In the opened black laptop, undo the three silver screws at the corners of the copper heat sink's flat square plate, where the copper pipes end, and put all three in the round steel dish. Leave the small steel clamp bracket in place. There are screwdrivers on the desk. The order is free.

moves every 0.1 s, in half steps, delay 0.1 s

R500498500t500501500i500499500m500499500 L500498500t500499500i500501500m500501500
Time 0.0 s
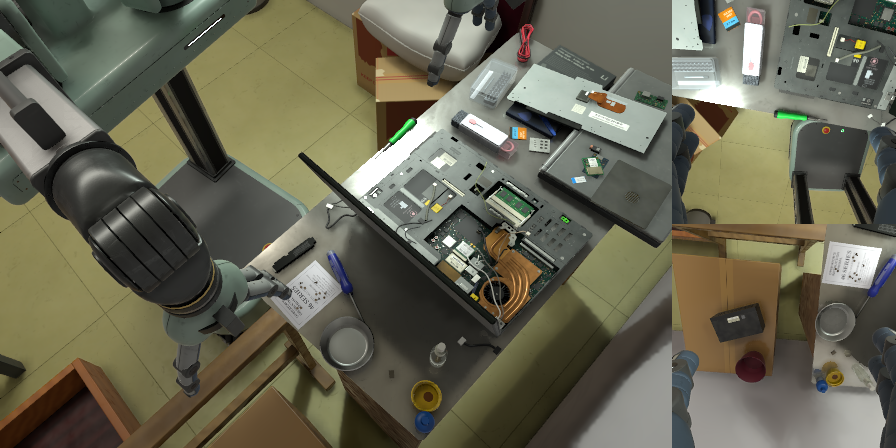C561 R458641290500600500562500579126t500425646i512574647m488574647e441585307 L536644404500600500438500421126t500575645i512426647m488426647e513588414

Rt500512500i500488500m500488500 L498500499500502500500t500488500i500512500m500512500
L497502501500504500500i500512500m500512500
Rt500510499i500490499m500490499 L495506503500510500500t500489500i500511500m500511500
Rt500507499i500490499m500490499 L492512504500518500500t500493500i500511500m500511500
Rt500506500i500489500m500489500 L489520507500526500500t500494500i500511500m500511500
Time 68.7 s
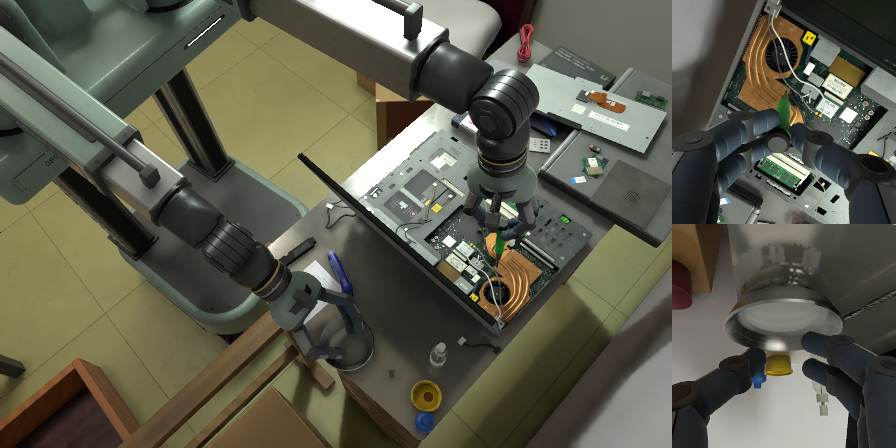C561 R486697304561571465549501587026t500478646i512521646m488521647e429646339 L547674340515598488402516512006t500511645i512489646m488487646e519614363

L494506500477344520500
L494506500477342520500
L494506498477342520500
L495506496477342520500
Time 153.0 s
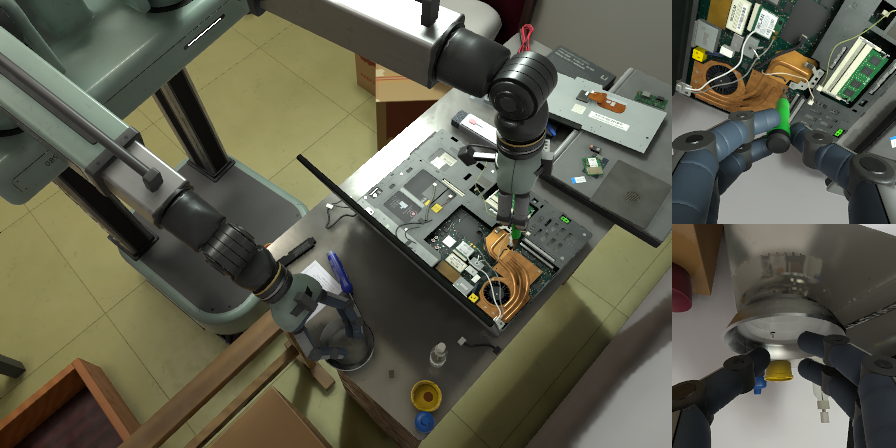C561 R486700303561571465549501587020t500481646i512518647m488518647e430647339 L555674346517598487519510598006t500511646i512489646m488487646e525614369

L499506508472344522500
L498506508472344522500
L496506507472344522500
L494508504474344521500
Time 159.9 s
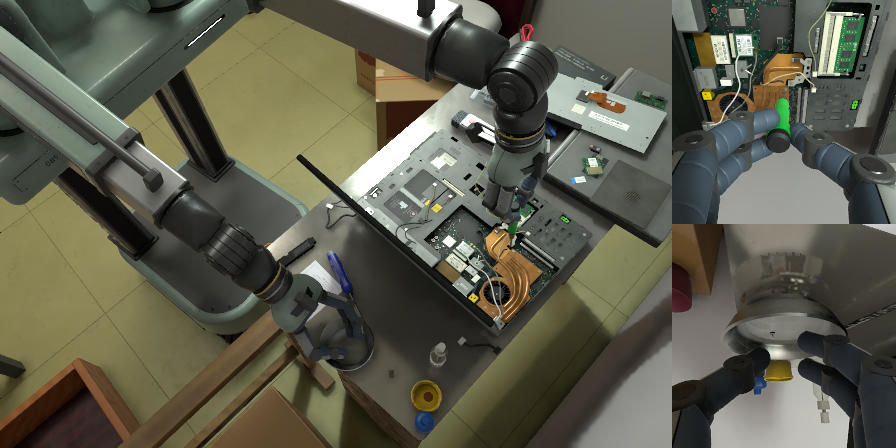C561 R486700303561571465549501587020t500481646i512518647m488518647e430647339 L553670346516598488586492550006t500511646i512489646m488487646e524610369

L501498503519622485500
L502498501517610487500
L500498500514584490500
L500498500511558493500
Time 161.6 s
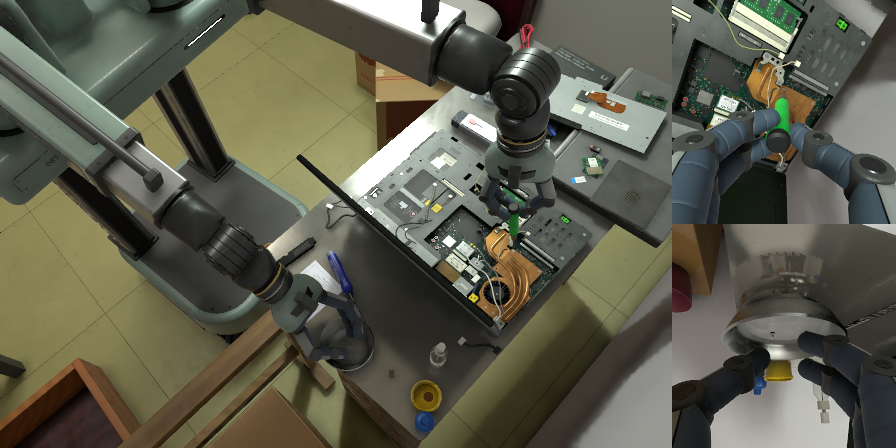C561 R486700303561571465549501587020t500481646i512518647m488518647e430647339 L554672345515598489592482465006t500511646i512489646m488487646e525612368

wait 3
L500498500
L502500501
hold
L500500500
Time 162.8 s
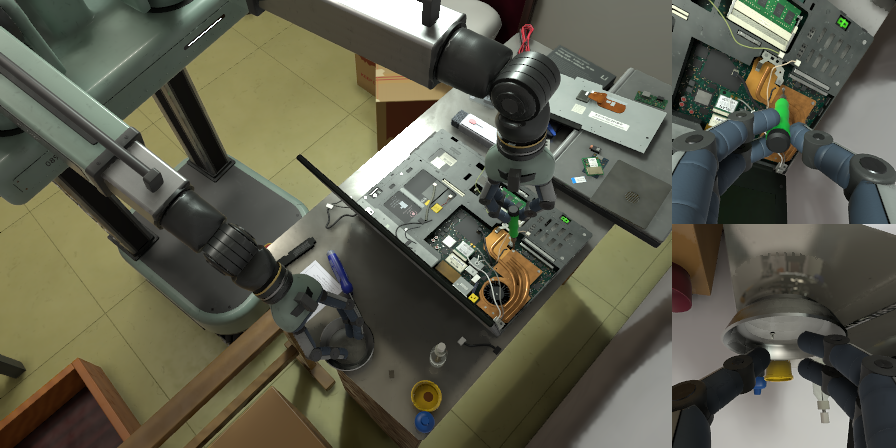C561 R486700303561571465549501587020t500481646i512518647m488518647e430647339 L554673345515598489592482465006t500511646i512489646m488487646e525613367

L500502500
L500502500t500484492m500513495
hold
hold
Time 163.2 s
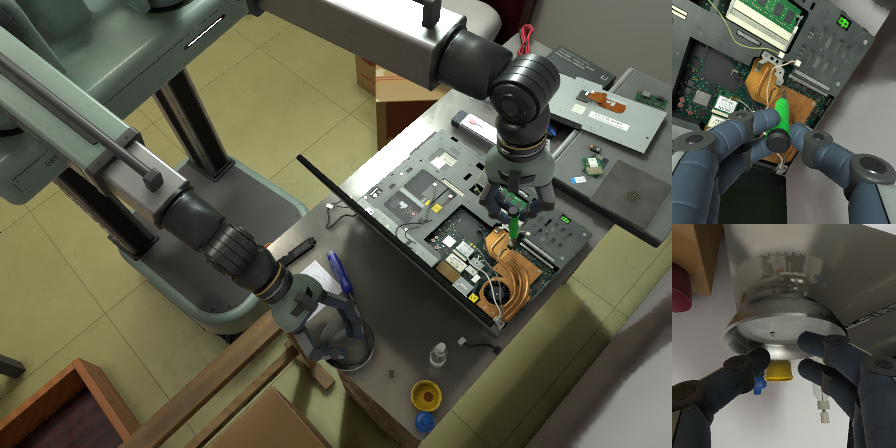C561 R486700303561571465549501587020t500481646i512518647m488518647e430647339 L554674345515598489592482465006t500511645i512489646m488487646e525613367

hold
L500500500
L500502500
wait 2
L500504500
L499504497
hold
L501504498
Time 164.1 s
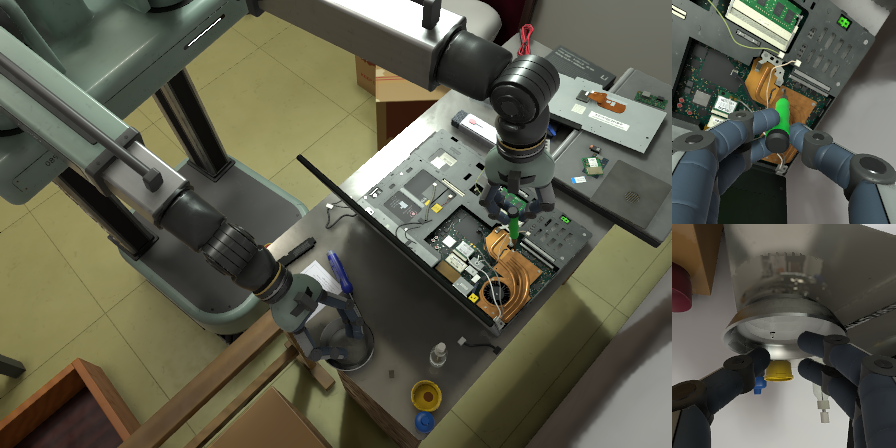C561 R486700303561571465549501587020t500481646i512518647m488518647e430647339 L554674345515598488592481465006t500511645i512489646m488487646e525614367

hold
hold
L499496502
L497488501
L497486501
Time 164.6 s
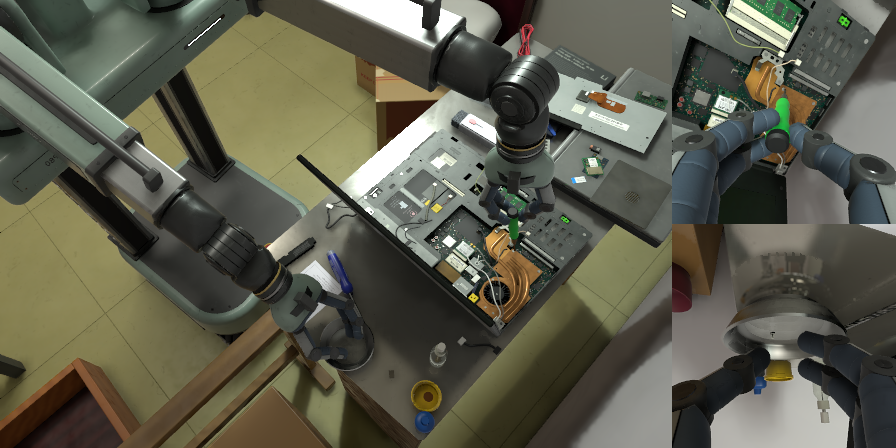C561 R486700303561571465549501587020t500481646i512518647m488518647e430648339 L554674345515598489592482465006t500511645i512489646m488486646e525613367

hold
hold
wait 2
L499500504
L498502506
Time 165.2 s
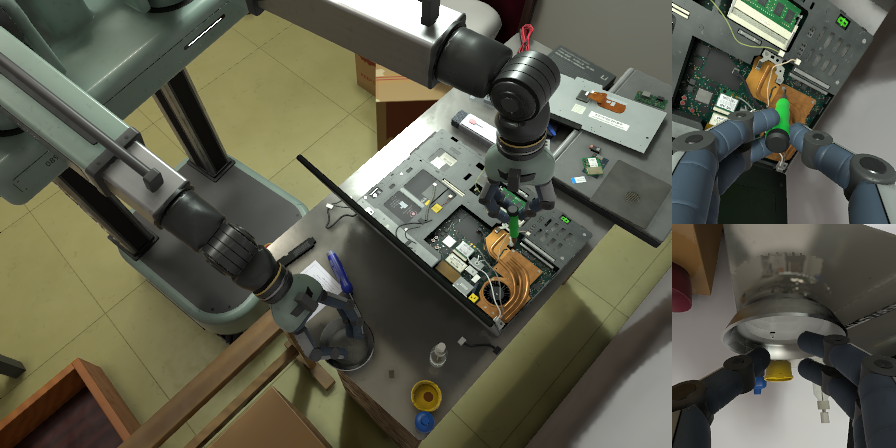C561 R486700303561571465549501587020t500481646i512518647m488518647e430647339 L554672345515598489592482465006t500511645i512489646m488486646e525612367

hold
L497502501
L498502499
L499504497
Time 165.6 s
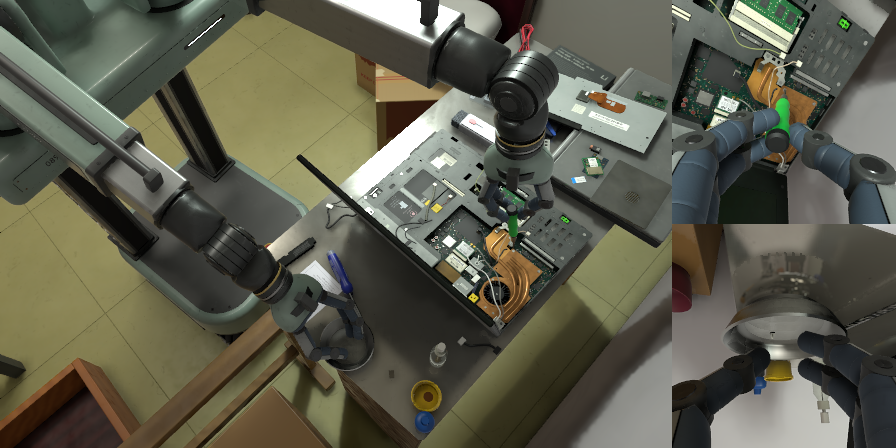C561 R486700303561571465549501587020t500481646i512518647m488518647e430647339 L554673345515598489592482465006t500511645i512489646m488486646e524613368

hold
L501502498
L500502500
L500504500
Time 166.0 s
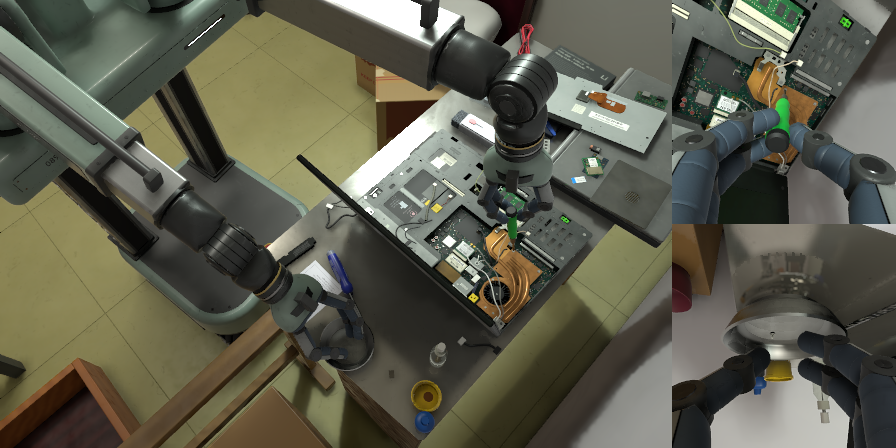C561 R486700303561571465549501587020t500481646i512518647m488518647e430647339 L554674345515598489592482465006t500511645i512489646m488486646e524613367

Lt500485493i500512495
hold
hold
L500502500
L501504498
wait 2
L500506500493464502500
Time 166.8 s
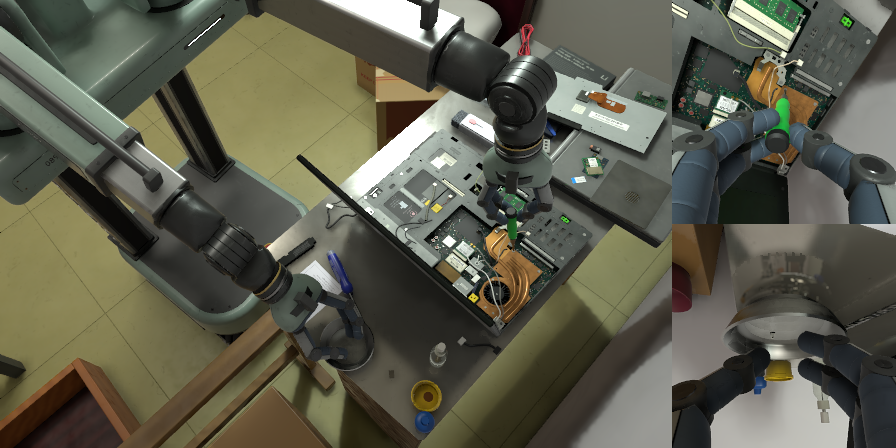C561 R486700303561571465549501587020t500481646i512518647m488518647e430647339 L554674345515598488592481465006t500511645i512489646m488486646e524614367

L502506501486424506500
L502506501477384512500
L506506500474362517500
L507506498473350519500
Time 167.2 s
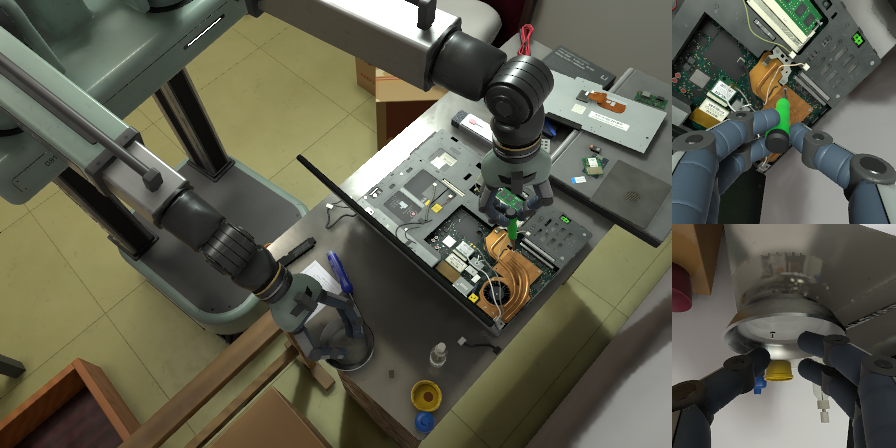C561 R486700303561571465549501587020t500481646i512518647m488518647e430647339 L554674345517598487598484507006t500511645i512489646m488486646e524614368

L509506499472346521500
L508506501474344521500
L508506502472344521500
L507506504472344521500
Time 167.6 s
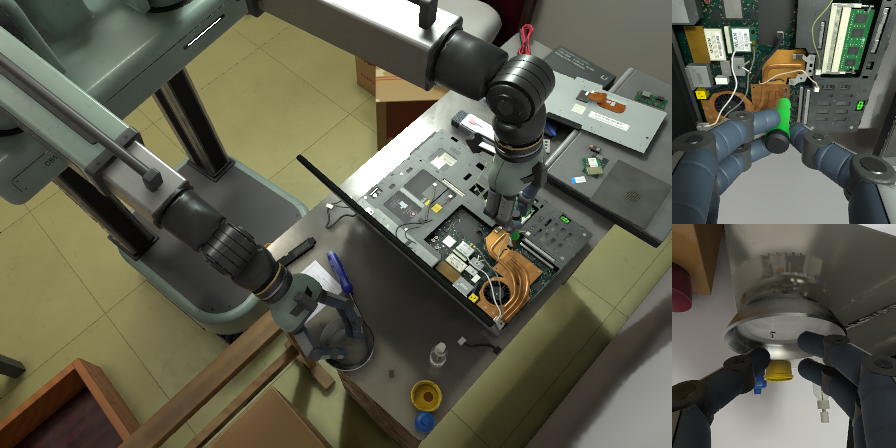C561 R486700303561571465549501587020t500481646i512518647m488518647e430647339 L555674345517598487559500581006t500511645i512489646m488486646e525614368

L504506506472344521500
L504506506472344522500
L502508507472344522500
L502508507472344522500
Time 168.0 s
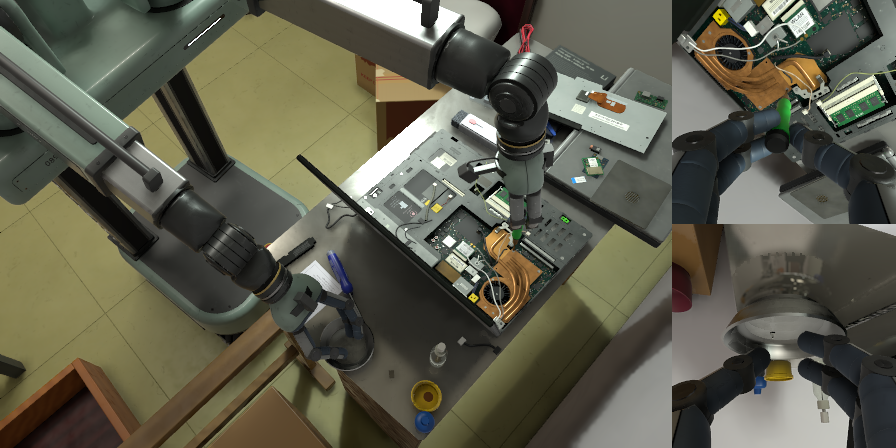C561 R486700303561571465549501587020t500481646i512518647m488518647e430647339 L555674346517598487475517595006t500511645i512489646m488486646e525614369

L500508506472344521500
L498508506472344521500
L496508505472344521500
L495508503472344522500
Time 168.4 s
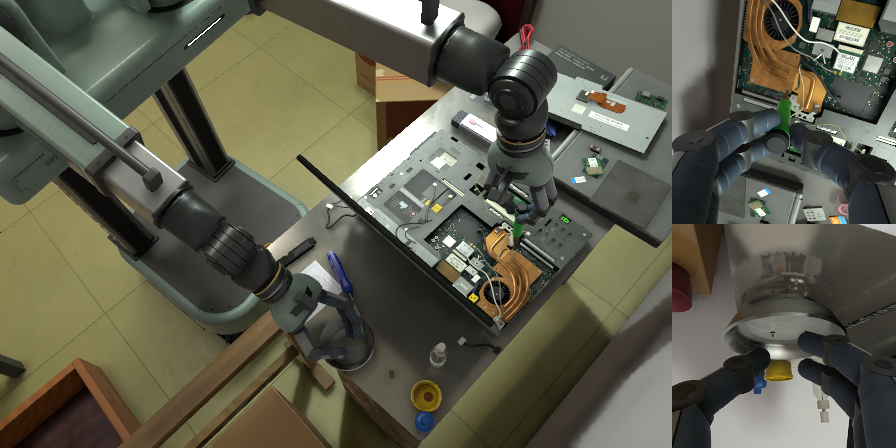C561 R486700304561571465549501587020t500481646i512518647m488518647e430647339 L555674347518598487410521539006t500511645i512489646m488486646e525614370

L495508503472344522500
L494508500472342522500
L494508500474342521500
L495508496474344521500
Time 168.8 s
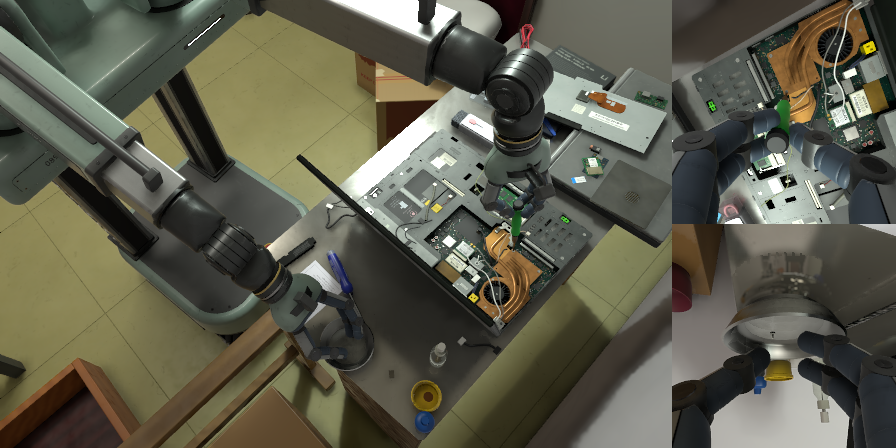C561 R486700304561571465549501587020t500481646i512518647m488518647e430647339 L554674347517598487413509452006t500511645i512489646m488486646e524614370

L495508496472344521500
L496508494472344521500
L496508492472344521500
L499506491472344521500
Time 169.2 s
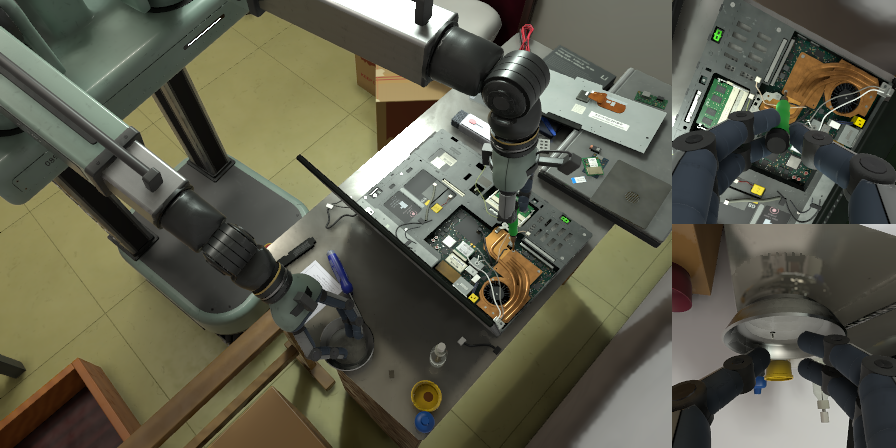C561 R486700304561571465549501587020t500481646i512518647m488518647e430647339 L553675347517598487481491402006t500511645i512489646m488486646e523614370

L501506492472352521500
L502506494481392515500
hold
L501508498497476503500
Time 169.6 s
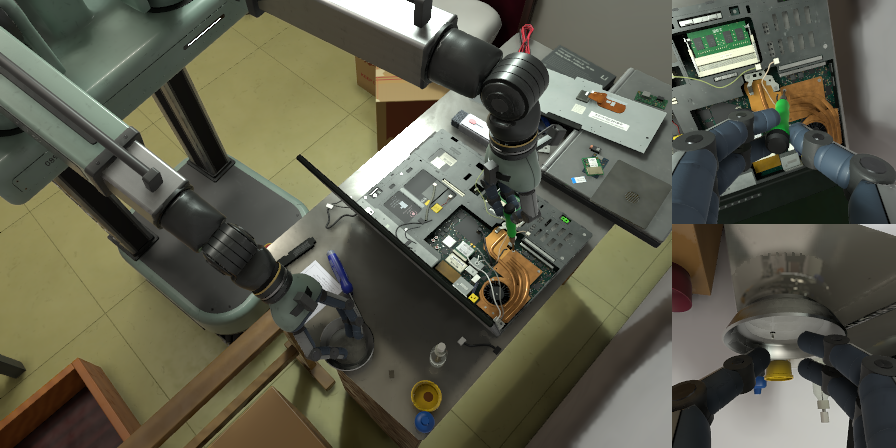C561 R486700303561571465549501587020t500481646i512518647m488518647e430647339 L553674346517598487553480418006t500511645i512489646m488486646e523614369

hold
hold
hold
L502504501506536496500
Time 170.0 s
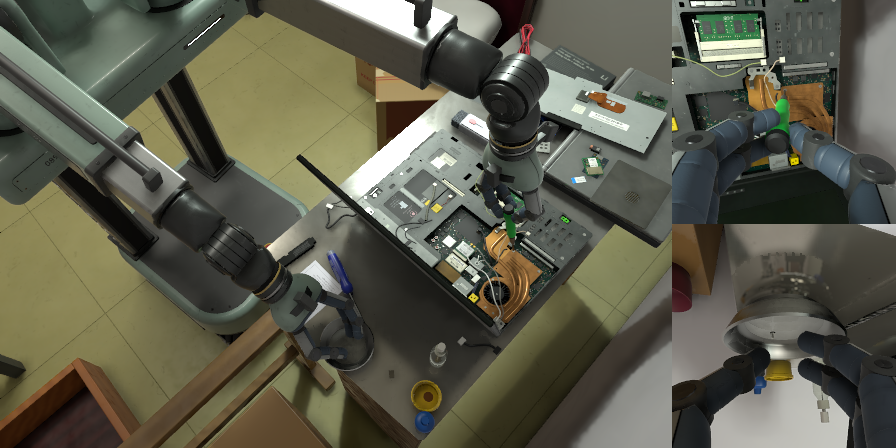C561 R486700303561571465549501587020t500481646i512518647m488518647e430647339 L553675346517598487558480421006t500511645i512489646m488486646e523614369

L501500503514576490500
L503500505519616485500
L503500505524638483500
L504500506525648481500
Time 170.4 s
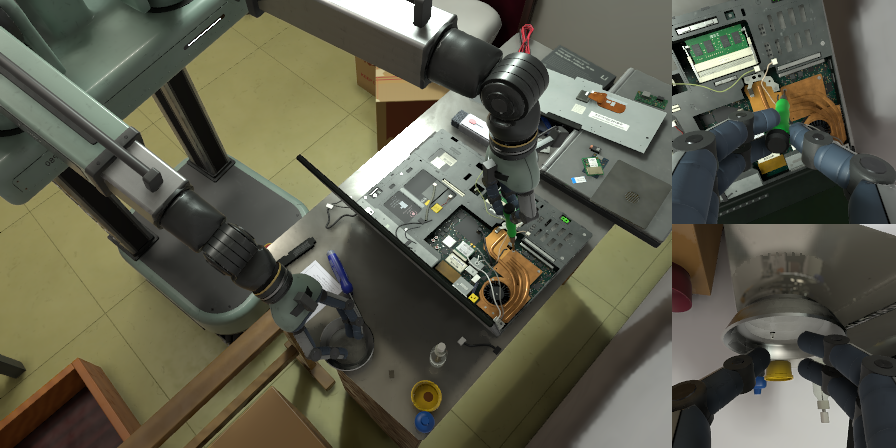C561 R486700303561571465549501587020t500481646i512518647m488518647e430647339 L553674346517598487519484403006t500511645i512489646m488486646e523614369

L504500506528654479500
L507500504526654479500
L508500502528656479500
L508500502528654479500
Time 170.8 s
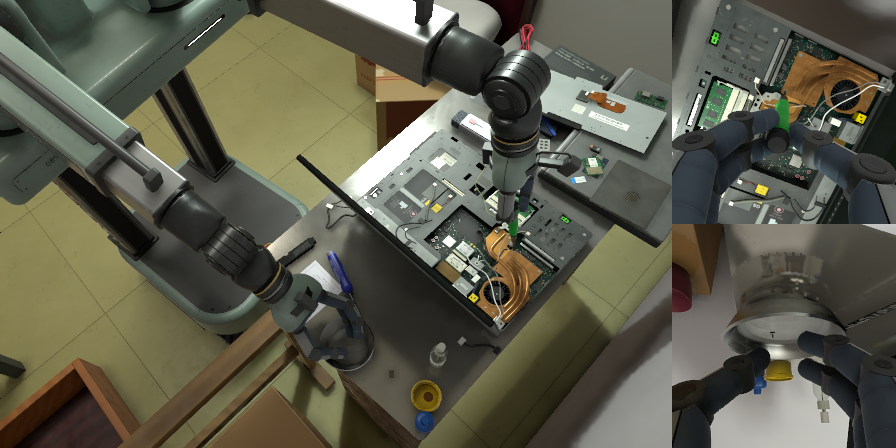C561 R486700303561571465549501587020t500481646i512518647m488518647e430647339 L554674347517598487437501422006t500511645i512489646m488487646e523614370

L506500500528654479500
L507500498528654479500
L506500496528656479500
L506500496528656479500
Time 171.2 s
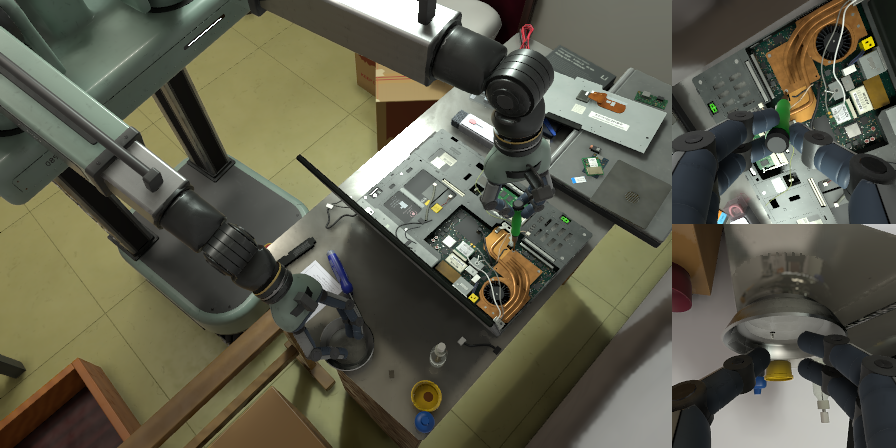C561 R486700303561571465549501587020t500481646i512518647m488518647e430647339 L555674347517598488402517499006t500511645i512488646m488487646e524614370

L504500495527656481500
L502500494527654481500
L502500494527654481500
L500500494526654479500
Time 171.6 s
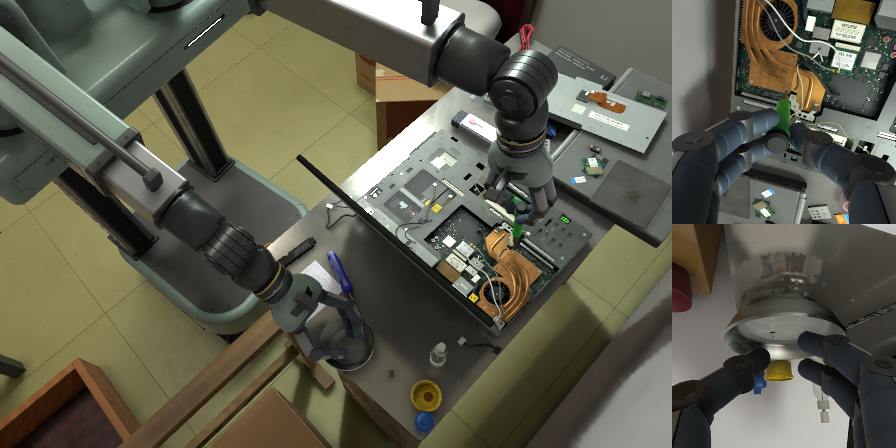C561 R486700303561571465549501587020t500481646i512518647m488518647e430647339 L555674346517598487440520577006t500511645i512488646m488487646e525614369

L498500493526656479500
L496500492528656479500
L496500494528654479500
L496500494528654479500
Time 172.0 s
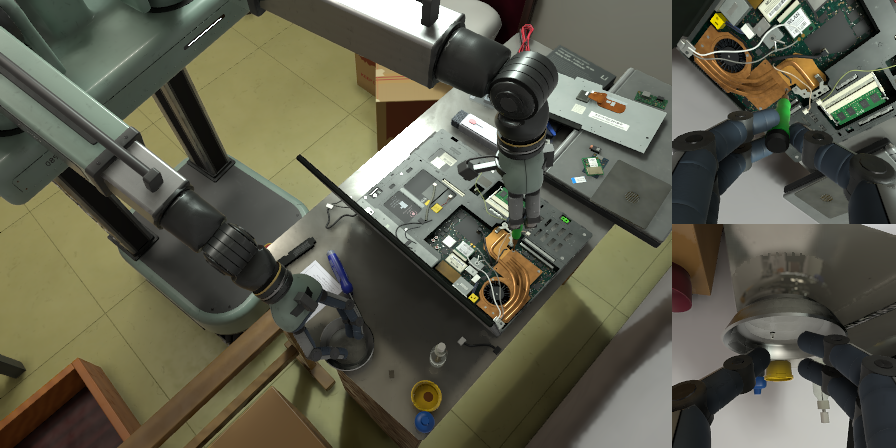C561 R486700303561571465549501587020t500481646i512518647m488518647e430647339 L555674345517598487523509597006t500511645i512488646m488487646e525614368

L495502496528654479500
L494502498528656479500
L494502500528656479500
L493502502528654479500
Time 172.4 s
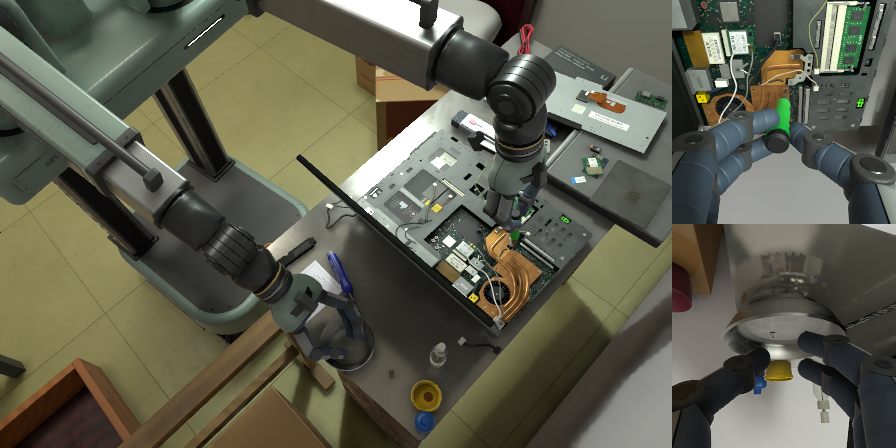C561 R486700303561571465549501587020t500481646i512518647m488518647e430647339 L554674345517598487589490544006t500511645i512488646m488487646e524614368

L495502503525646481500
L495502503519606487500
L497502501511560493500
L499500502t500486494m500514494
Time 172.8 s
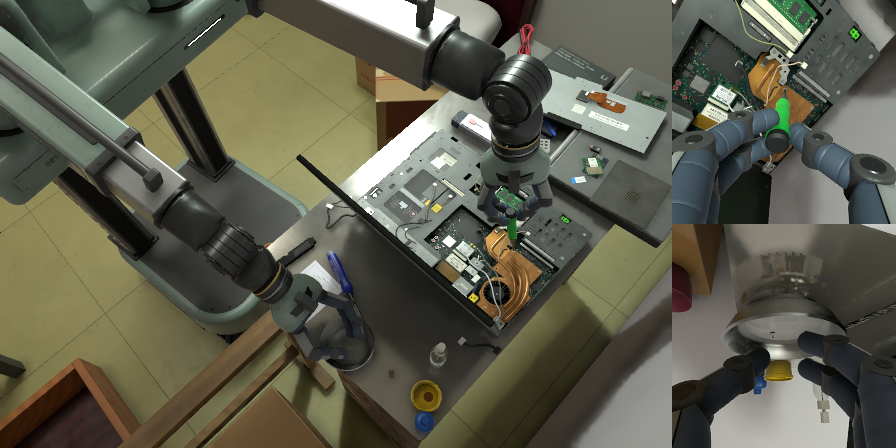C561 R486700303561571465549501587020t500481646i512518647m488518647e430647339 L553674345517598487593480470006t500511645i512488646m488487646e523614368

hold
hold
hold
L503504499492462504500
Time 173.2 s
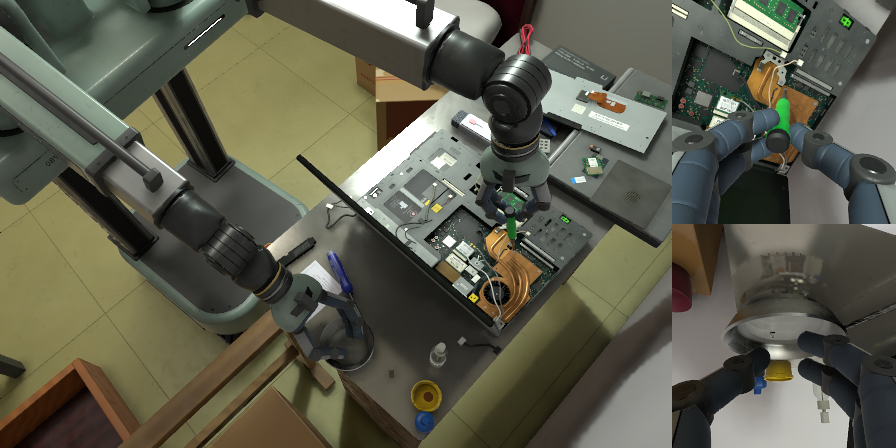C561 R486700303561571465549501587020t500481646i512518647m488518647e430647339 L553674345517598488591480465006t500511645i512489646m488487646e523614368

L503506497486424510500
L506506496479384514500
L508504496476362517500
L507504498474350521500
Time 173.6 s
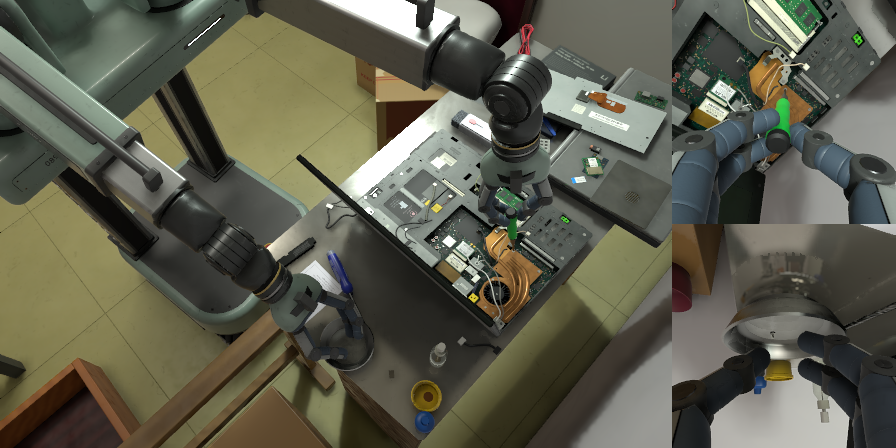C561 R486700303561571465549501587020t500481646i512518647m488518647e430647339 L554674345517598487598484507006t500511645i512489646m488487646e523614368

L508504501472346521500
L508506502472344521500
L508506502472344521500
L505506504472344522500
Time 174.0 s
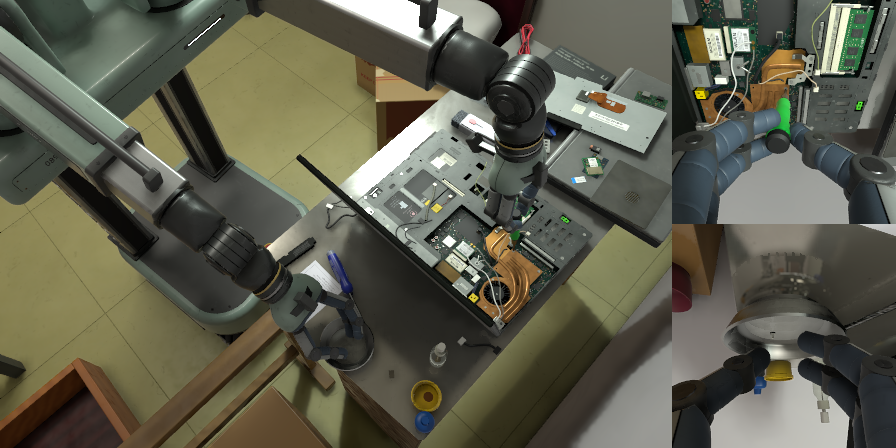C561 R486700303561571465549501587020t500481646i512518647m488518647e430647339 L555674345518598487559500581006t500511645i512489646m488487646e524614368

L504506506472344522500
L504506506472344522500
L502506507472344521500
L500506506472344521500
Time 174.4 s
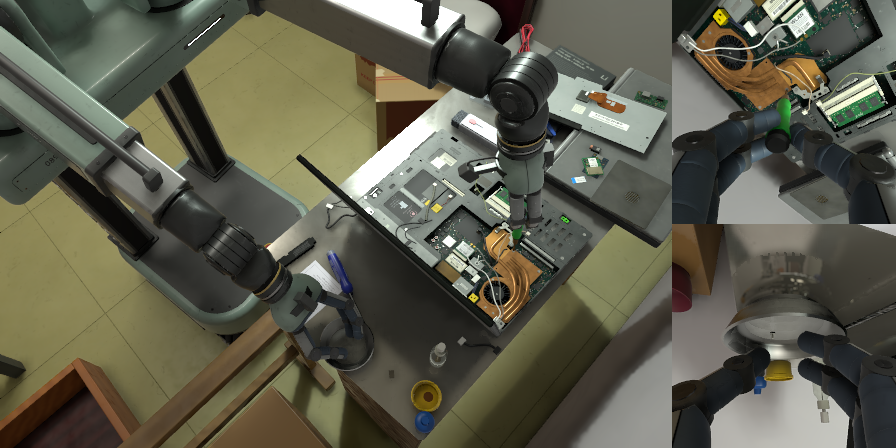C561 R486700304561571465549501587020t500481646i512518647m488518647e430647339 L555674346517598487475517595006t500511645i512489646m488487646e525614369

L498508506472344521500
L498508506472344522500
L496508505472344522500
L497508503472344522500
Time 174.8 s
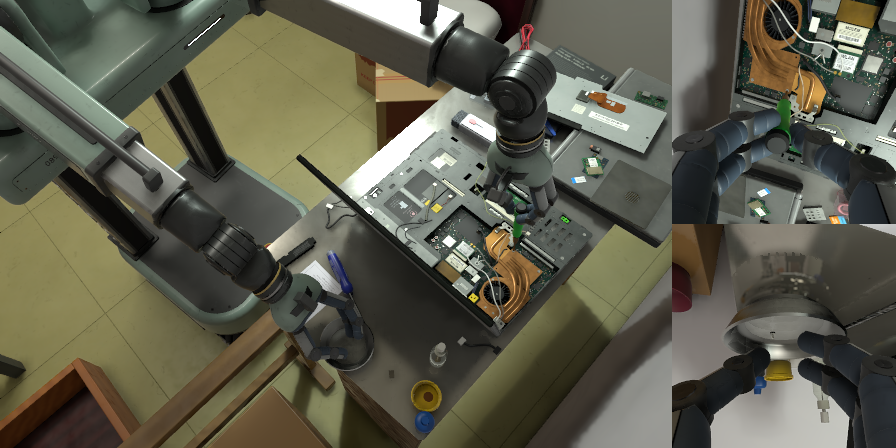C561 R486700303561571465549501587020t500481646i512518647m488518647e430647339 L555674347517598487410521538006t500511645i512489646m488487646e525614370

L495508503472344521500
L494508500472342521500
L494508498472342521500
L495506496472344522500
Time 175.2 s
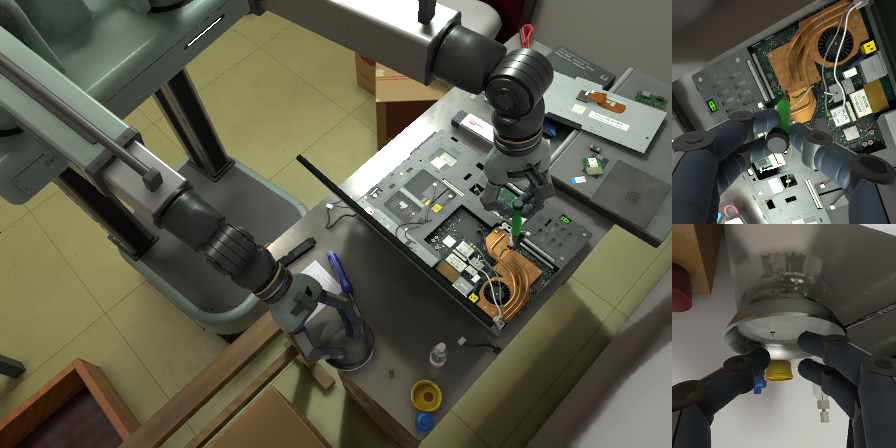C561 R486700304561571465549501587020t500481646i512518647m488518647e430647339 L554674347517598487413509452006t500511645i512489646m488487646e524614370

L495506496472344522500
L496506494472344522500
L496506494474344521500
L498506493474344521500
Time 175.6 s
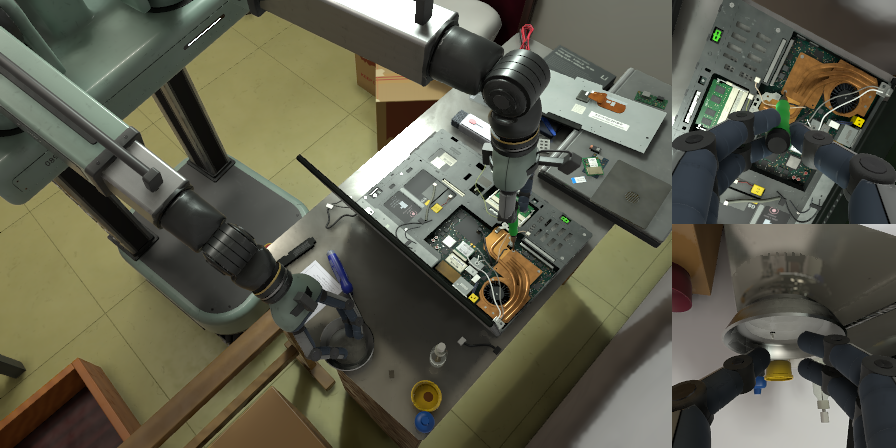C561 R486700304561571465549501587020t500481646i512518647m488518647e430647339 L553674347517598487481490402006t500511645i512489646m488487646e523614370

L498506493475352519500
L500506494481392515500
L501506496489438509500
hold
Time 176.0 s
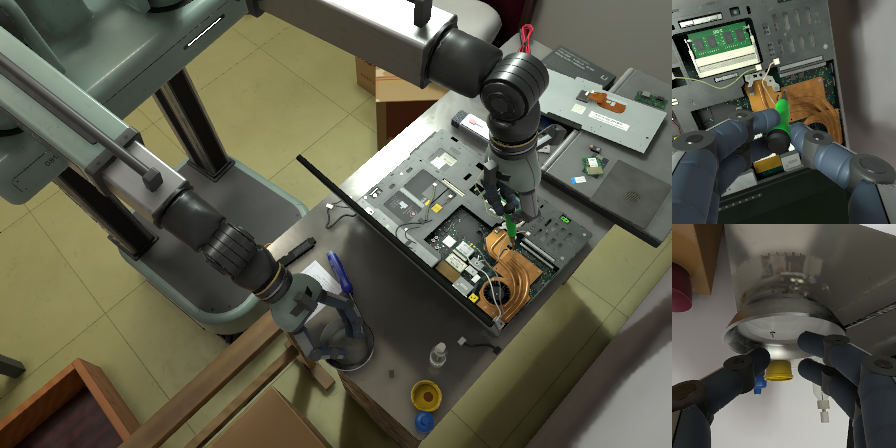C561 R486700303561571465549501587020t500481646i512518647m488518647e430647339 L553674346517598487553480418006t500511645i512489646m488487646e523614369

hold
hold
hold
L500502500506536496500
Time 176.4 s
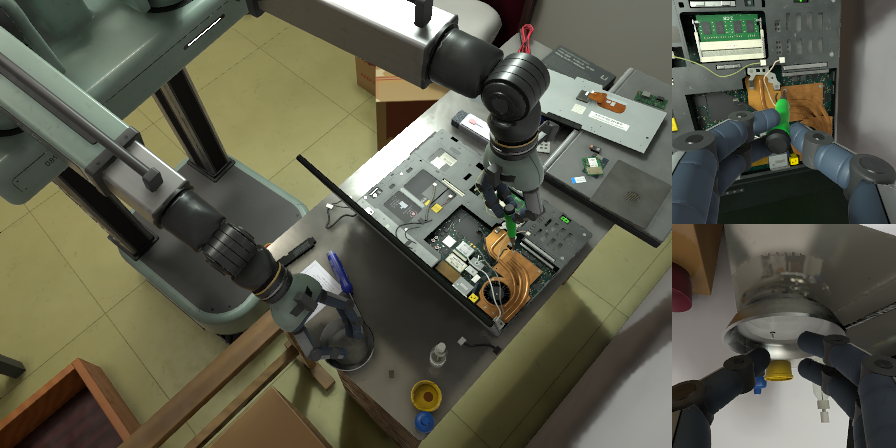C561 R486700303561571465549501587020t500481646i512518647m488518647e430647339 L553674346517598487558480421006t500511645i512489646m488487646e523614369

L499500504514576490500
L501500504520616483500
L502500507525636481500
L504500506527648481500
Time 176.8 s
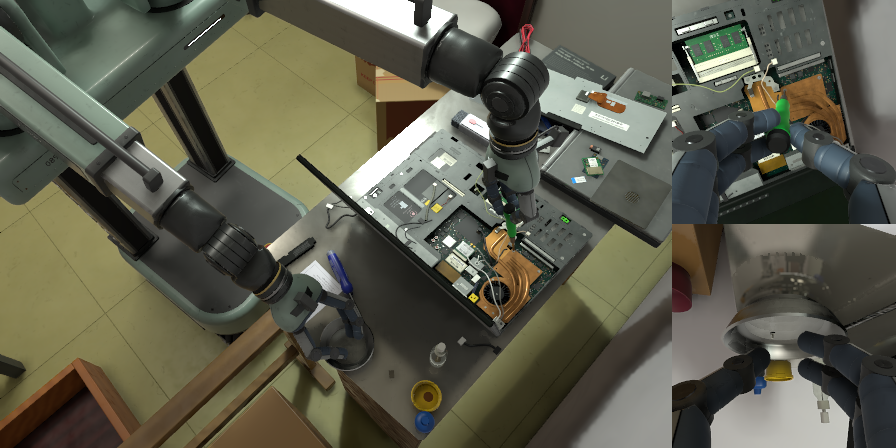C561 R486700303561571465549501587020t500481646i512518647m488518647e430647339 L553674346517598487519484403006t500511646i512489646m488487646e523614370

L504500506528652479500
L505500504528654479500
L506500502528654479500
L506498502528656479500
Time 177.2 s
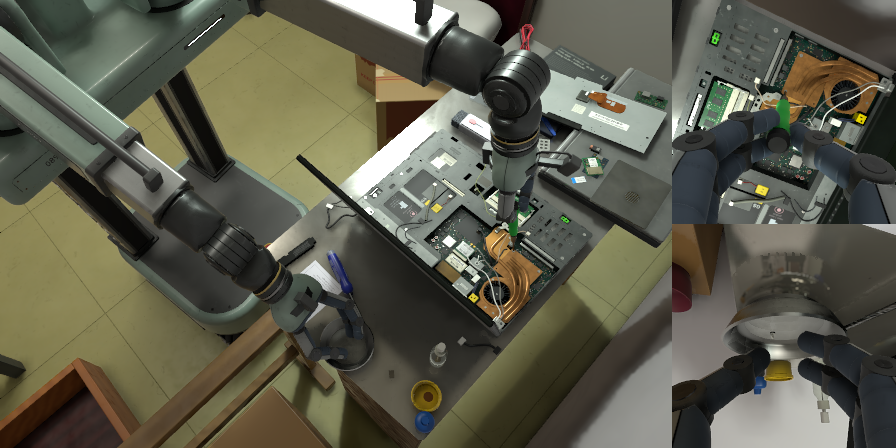C561 R486700303561571465549501587020t500481646i512518647m488518647e430647339 L554674347517598487438501422006t500511646i512489646m488487646e523614370

L506498500528656479500
L507498498527654481500
L507498498528654479500
L506498496528654479500
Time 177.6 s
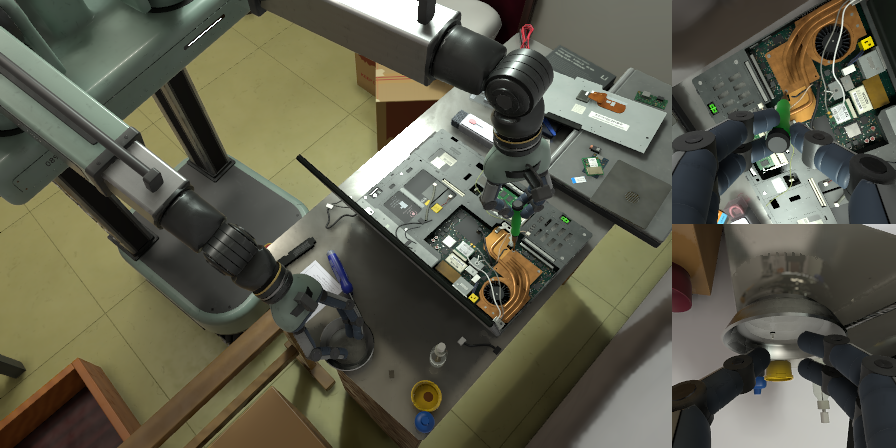C561 R486700303561571465549501587020t500481646i512518647m488518647e430647339 L555674347517598487401517499006t500511646i512489646m488487646e524614370

L504498495528654479500
L502498492528654479500
L502498494528656479500
L500498494528656479500
